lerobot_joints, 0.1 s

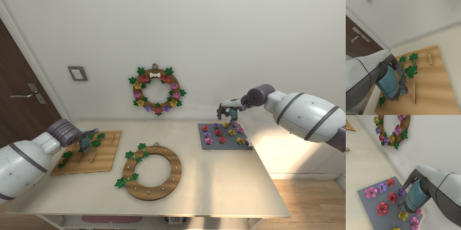R joints 82 53 -64 89 72 -54 2, 820 -296 138, 1 1 -100, 87 50 1, 34, tips 21 20 153, 22 95 154, 8 54 93. L joints 43 57 -29 108 26 -79 62, 690 454 60, 0 3 -100, -86 -51 -1, 1, tips 24 -41 133, 27 -72 136, 9 -54 89. Torso joints 491. Base. Head 0 38. Camera 195 0 670, 79 0 -62, 0 -100 0
{"right_j1.pos": 82.5, "right_j2.pos": 53.4, "right_j3.pos": -64.5, "right_j4.pos": 89.0, "right_j5.pos": 72.1, "right_j6.pos": -53.6, "right_j7.pos": 2.0, "right_grip.pos": 29, "right_thumb_x.pos": 21.5, "right_thumb_y.pos": 20.4, "right_thumb_z.pos": 153.5, "right_index_x.pos": 21.8, "right_index_y.pos": 95.3, "right_index_z.pos": 154.4, "right_middle_x.pos": 8.3, "right_middle_y.pos": 54.4, "right_middle_z.pos": 92.7, "left_j1.pos": 42.8, "left_j2.pos": 57.1, "left_j3.pos": -28.5, "left_j4.pos": 107.9, "left_j5.pos": 26.1, "left_j6.pos": -78.8, "left_j7.pos": 62.5, "left_grip.pos": 1, "left_thumb_x.pos": 24.0, "left_thumb_y.pos": -41.5, "left_thumb_z.pos": 133.3, "left_index_x.pos": 26.8, "left_index_y.pos": -72.4, "left_index_z.pos": 135.5, "left_middle_x.pos": 8.7, "left_middle_y.pos": -54.1, "left_middle_z.pos": 88.8, "t1.pos": 491.3, "forward.pos": 0.0, "left.pos": 0.0, "turn_left.pos": 0.0, "pan.pos": 0.0, "tilt.pos": 38.1}

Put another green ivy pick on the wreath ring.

{"right_j1.pos": 82.5, "right_j2.pos": 53.4, "right_j3.pos": -64.5, "right_j4.pos": 89.0, "right_j5.pos": 72.0, "right_j6.pos": -53.6, "right_j7.pos": 2.0, "right_grip.pos": 28, "right_thumb_x.pos": 21.2, "right_thumb_y.pos": 20.4, "right_thumb_z.pos": 153.5, "right_index_x.pos": 21.7, "right_index_y.pos": 95.3, "right_index_z.pos": 154.4, "right_middle_x.pos": 8.3, "right_middle_y.pos": 55.1, "right_middle_z.pos": 93.0, "left_j1.pos": 39.3, "left_j2.pos": 61.2, "left_j3.pos": -29.2, "left_j4.pos": 113.5, "left_j5.pos": 32.9, "left_j6.pos": -68.5, "left_j7.pos": 51.3, "left_grip.pos": 0, "left_thumb_x.pos": 24.1, "left_thumb_y.pos": -43.2, "left_thumb_z.pos": 132.5, "left_index_x.pos": 26.9, "left_index_y.pos": -70.8, "left_index_z.pos": 134.7, "left_middle_x.pos": 8.6, "left_middle_y.pos": -54.0, "left_middle_z.pos": 89.1, "t1.pos": 491.3, "forward.pos": -0.1, "left.pos": -0.1, "turn_left.pos": 0.0, "pan.pos": 0.0, "tilt.pos": 38.1}
